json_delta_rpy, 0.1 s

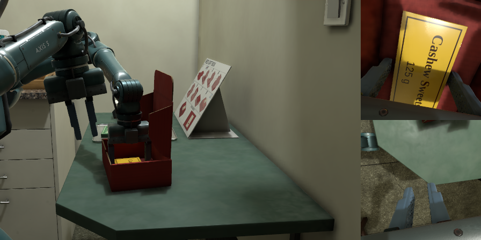R 377 -219 982, 16 2 -99, 97 15 16, 21. L 464 18 820, 0 1 -100, 99 16 0, 85. Base. Camera 467 -985 1185, 13 96 -23, 99 -13 1

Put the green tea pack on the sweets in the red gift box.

{"left": {"position": {"x": -0.3, "y": 0.1, "z": 20.7}, "rotation": {"roll": 0.2, "pitch": -1.5, "yaw": 0.0}}}
